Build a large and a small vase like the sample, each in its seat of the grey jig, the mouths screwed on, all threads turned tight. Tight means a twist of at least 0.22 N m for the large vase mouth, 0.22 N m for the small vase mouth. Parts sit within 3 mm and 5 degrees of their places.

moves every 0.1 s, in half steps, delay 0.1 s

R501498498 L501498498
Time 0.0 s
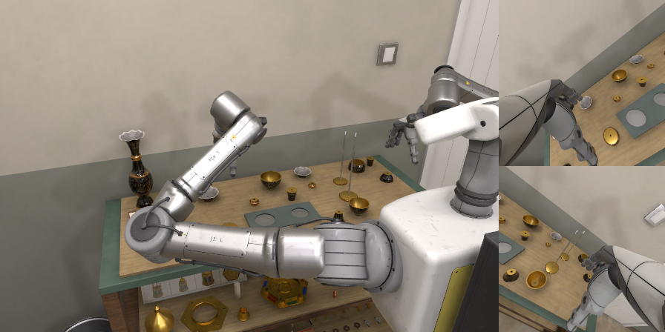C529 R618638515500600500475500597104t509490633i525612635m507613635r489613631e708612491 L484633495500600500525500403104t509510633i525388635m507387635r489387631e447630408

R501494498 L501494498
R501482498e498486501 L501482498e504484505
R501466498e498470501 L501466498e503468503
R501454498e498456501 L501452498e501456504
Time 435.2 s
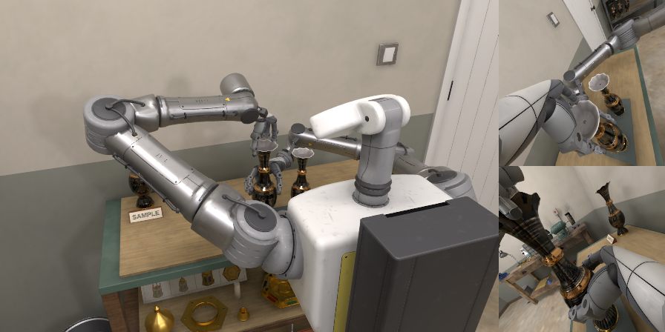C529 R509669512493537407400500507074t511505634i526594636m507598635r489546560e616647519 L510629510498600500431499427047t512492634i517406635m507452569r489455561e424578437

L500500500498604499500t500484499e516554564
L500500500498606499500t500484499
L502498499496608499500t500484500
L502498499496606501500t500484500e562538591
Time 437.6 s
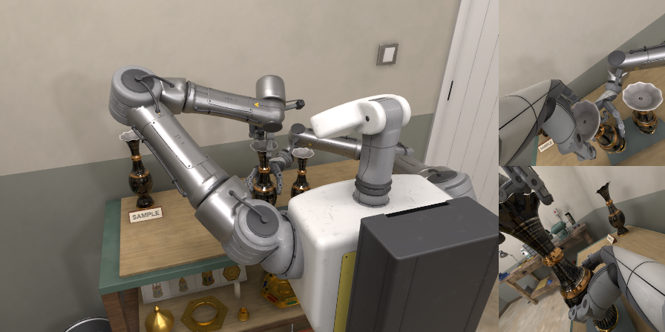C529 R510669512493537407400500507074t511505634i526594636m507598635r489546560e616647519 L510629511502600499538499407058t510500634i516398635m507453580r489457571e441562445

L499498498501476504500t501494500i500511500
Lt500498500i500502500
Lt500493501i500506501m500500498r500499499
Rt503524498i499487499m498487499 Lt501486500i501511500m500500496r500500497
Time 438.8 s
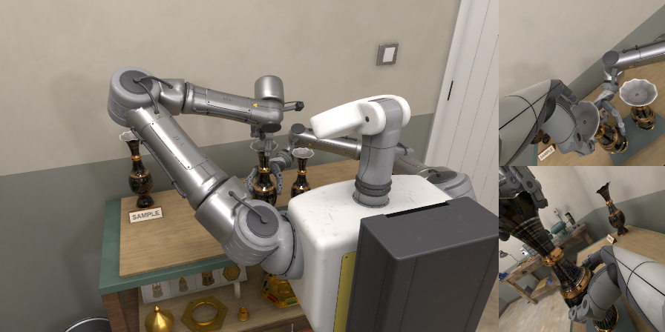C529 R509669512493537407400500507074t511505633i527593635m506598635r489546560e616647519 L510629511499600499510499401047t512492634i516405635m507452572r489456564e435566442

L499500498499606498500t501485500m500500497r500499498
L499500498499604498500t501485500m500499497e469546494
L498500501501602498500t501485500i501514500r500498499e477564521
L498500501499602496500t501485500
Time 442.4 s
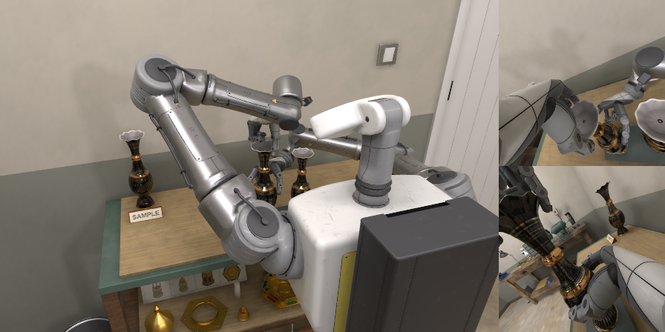C529 R510669512493537407400500507074t511506634i527594636m507598636r489546560e616647519 L510630511500600500564500423046t512492634i517407635m507453577r489457569e449560450

L501500498500538500500t501470496i501527497m500500497r500500497
L501498498500568500500t501471496m500500497r500500497
L499498496498582499500t501471496m500500497r500499497
L499498496499586498500t501472497m500500497r500499497e428544458
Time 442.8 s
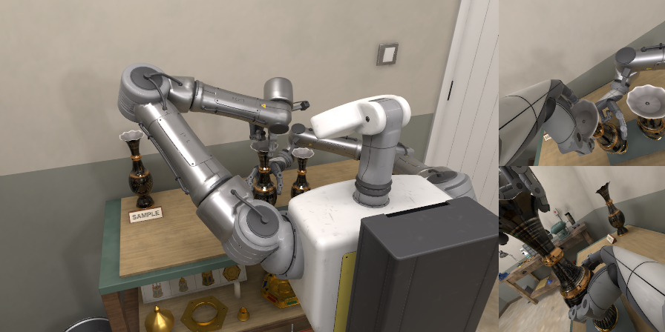C529 R510669512493537407400500507074t511506634i527594636m507598636r489546560e616647519 L510630511499600500526500403044t512490633i516408635m507453573r489456565e438566445

L499498498499588498500t501472497m500500497r500499497
L499498498499588498500t501471497m500500497r500499497
L499498498499586498500t501471497m500499497
L499498498499586498500t501471497r500499499
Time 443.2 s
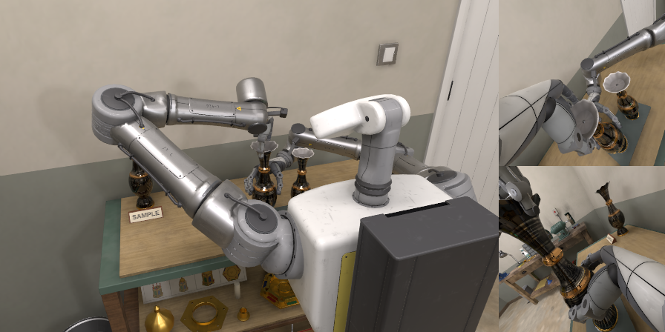C529 R510669512493537407400500508074t511506634i527594636m507598636r489546560e616647519 L510630511499600500470500405044t512490633i516409635m507453570r489455561e429573439

L499498498499586498500t501471497r500498499
L500498500498586499500t501471496m500499499
L500498500498586499500t501471496
L500498500498588499500t501471497e509540547
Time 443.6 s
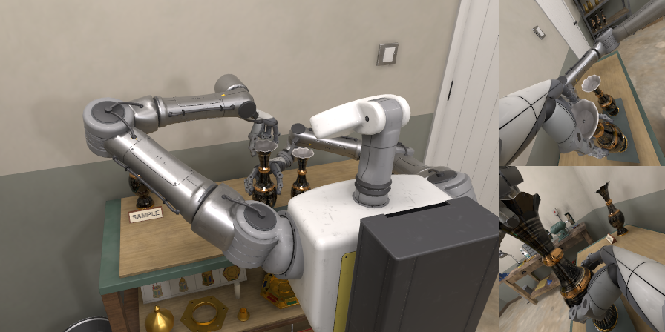C529 R510669512493537407400500508074t511506634i527594636m507598636r489546560e616647519 L510630510499600501419500441044t512490633i516409635m507451568r489453560e424579437

L500498500498588499500t500472497
L502498499498588501500t500472497i503526498
L502498499498588501500t500472497
L502498499498582501500t500472497e545534573
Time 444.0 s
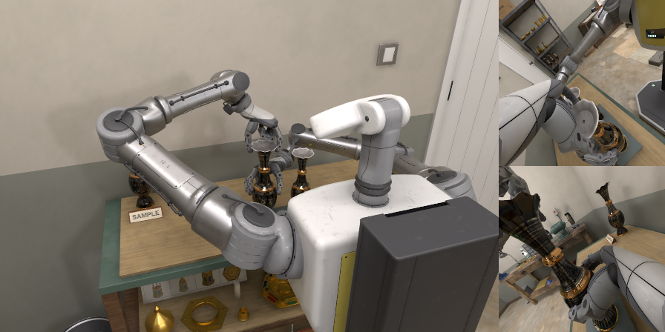C529 R510669512493537407400500508074t511505634i527594636m507598636r489546560e616647519 L509630510500600501400500509044t512490633i516409635m507451568r489453560e428591451

L504498499498552501500t500472497
L504498499498522501500t499472497
Lt499472497
Lt499472497
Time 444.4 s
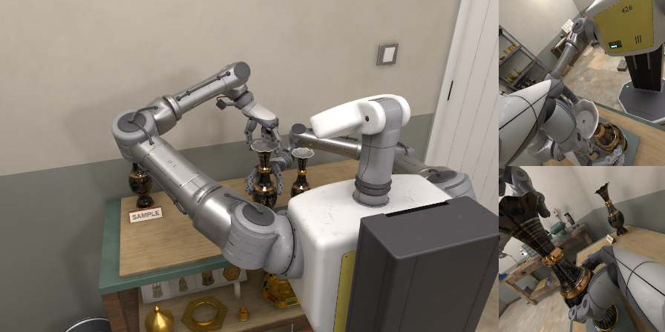C529 R510669512492537407400500508074t511505634i527593636m507598635r489546560e617647519 L509630510501600501405501531044t512490633i516409635m507451568r489453560e431593456

Lt500479498i502520499
Lt500493500i501507500
Lt500501500i500500501
Li500499500
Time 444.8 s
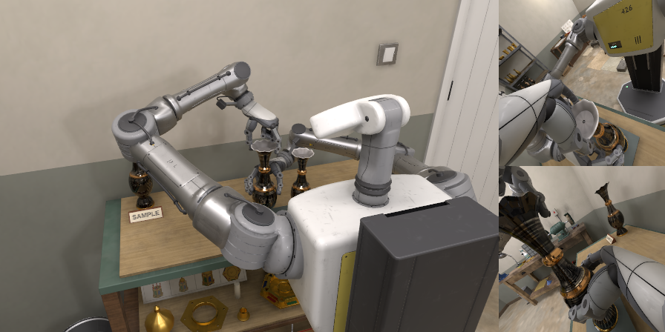C529 R510669512492537407400500508074t511505634i527593636m507598635r489546560e617647519 L509630511501600500405501531046t512492633i517408635m507451568r489453560e431593456

hold
Ri497487499 Lt500499500i500501500
Lt500501500i500498500
Lt499503500i500497500
Li500497500
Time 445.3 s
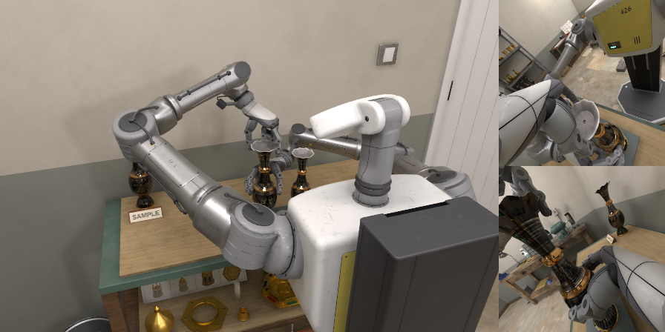C529 R510669512493537407400500508074t511505634i526594635m507598635r489546560e616647519 L509630511501600500405501532050t511494633i516405635m507451568r489453560e432593457

Li500499500
hold
Lt500499500i500499500m500501505r500502504
Lm500501506r500501505
Lm500500506r500501506
Lm500500506r500501506
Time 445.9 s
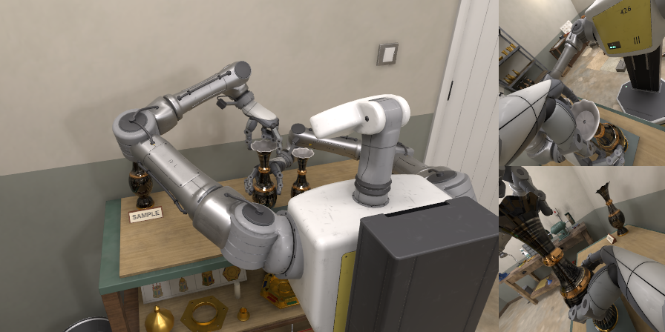C529 R510669512493537407400500507074t511505634i526594635m507598635r489546560e616647519 L509630511501600500405500532053t511496633i516402635m507452572r489454563e432593457

Lm500501505r500502504
hold
Lr500501501
R501504498 Lt499503500i500497500m500500501r500500501
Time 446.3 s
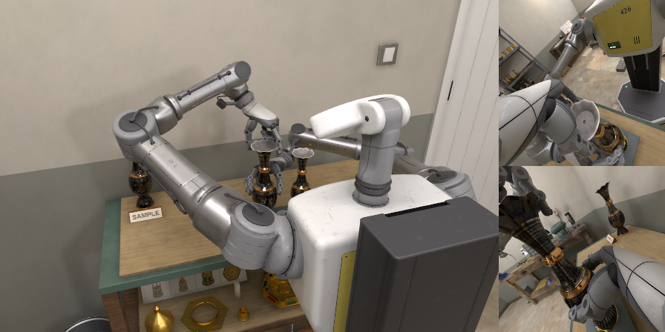C529 R510669512493537407400500507074t511505634i526594635m507598635r489546560e616647519 L509630511501600500405500532052t511496633i516402635m507453578r489456569e432593457

R501502498t503519500i498490500m500490500 L501498498t499507500i500493500m500500502r500500502
R501500498t501506500i499497500m500497500
R501498498t500499500i500501500m500501500
hold
Ri500501500m500501500
Rt500499500i500501500m500501500 L501496498
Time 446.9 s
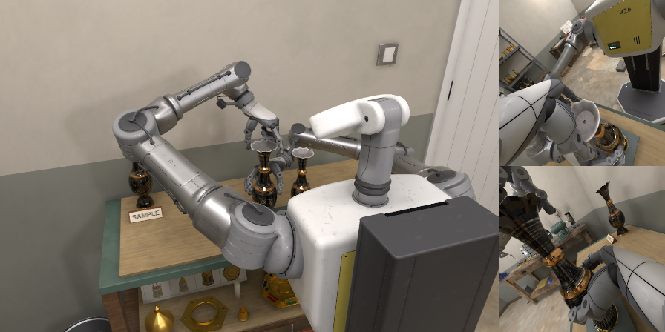C529 R510669512493537407400500507078t511503634i526595635m507599636r489546560e616647519 L509630511501600500405500532062t510502633i516395635m507453580r489456571e432593457

R501496498t500498500i500503500m500503500
Rt499494500i500508500m500506500r500499503 L501496498
Rt499492500i500511500m500509500r500499506 L501494498
Rt499493500i500510500m500508500r500499506
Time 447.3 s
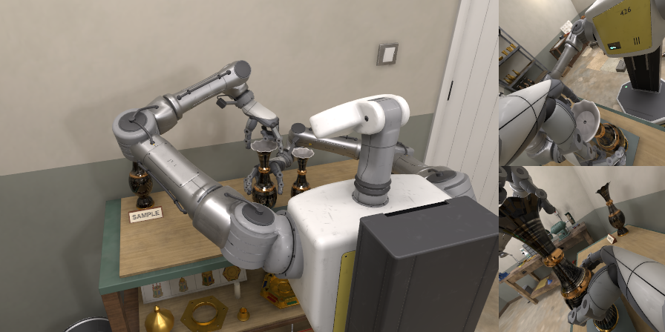C529 R510669512493537407400500507088t510499634i526601636m507604636r489546562e616647519 L509629510501600500405500532062t510503633i516395635m507453580r489456571e432593457

Rm500504500r500499506
Rm500500499r500499505
Rm500499500r500499504
hold
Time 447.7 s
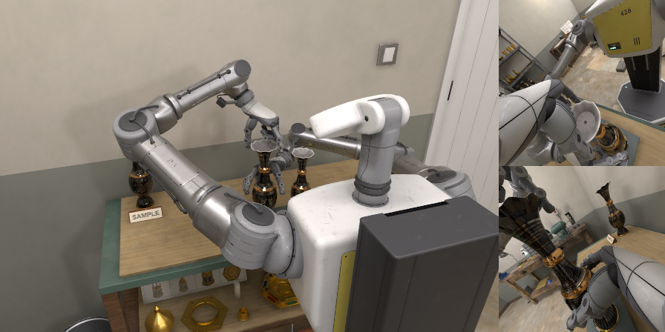C529 R510669512493537407400500507099t509493634i526609635m507609635r489544570e616647519 L509629511501600500405500532062t510503633i516395635m507453580r489456571e432592457

Rr500499501
R503498497
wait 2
R501500498
hold
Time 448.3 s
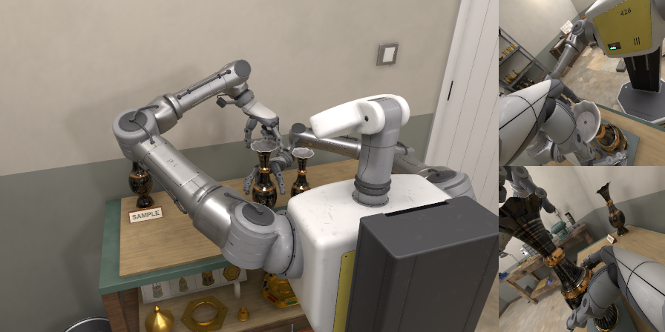C529 R510669512493537407400500507099t509493634i526609635m507609636r489543571e617647519 L509629510501600500405500532062t510503633i516395635m507453580r489456571e432592457

hold
R503490518 L501478498
R505480540 L501458498
R505474557 L501442498
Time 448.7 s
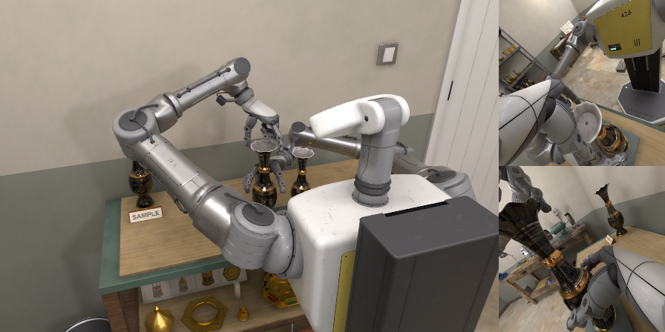C529 R510668515493537407400500507099t509493634i526609635m507609636r489543571e616647519 L509626510501600500405501533062t510503633i516395635m507453580r489456571e432592457

R506470567e457472508 L499434498499498502500e517468502
R507464571e450464508 L488432493498488501500e504464484
R507456569 L471442485500476500500
R504452561 L449462475500470500500
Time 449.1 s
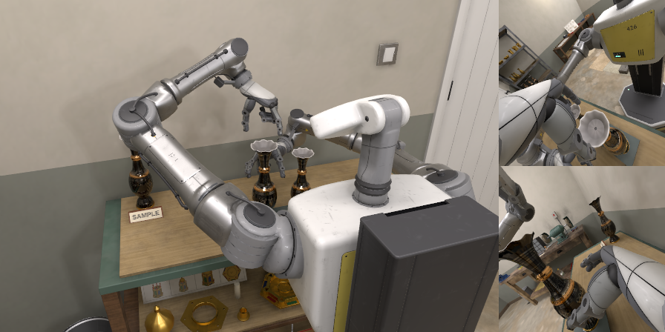C529 R511661530493537407400500507099t509493634i526609635m507609636r489543571e609641520 L508613510500600500404500526062t510503633i516395635m507453580r489456571e434585455

R503450549 L435480468500468500500
R504456536 L428488466500466500500
R503468526 L428488466500466500500e454496423
R503484512 L433488467500468500500e462494423
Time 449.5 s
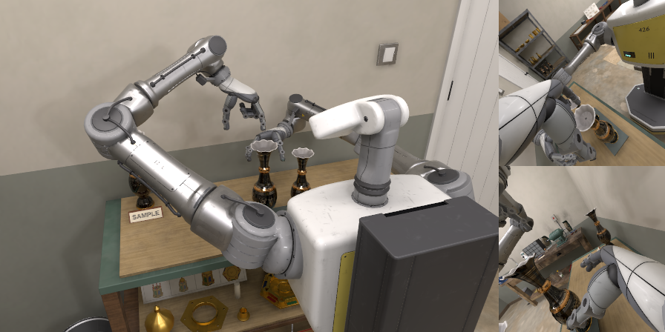C529 R512652541493537407400500508099t509493634i526609635m507609636r489543571e598633521 L493608504500600500400500502062t510503633i516395635m507453580r489456571e424583441

R504494501 L435486468500470500500e468498430
L443484472500472500500e475500440
L454484477499476502500
L466486482499482502500
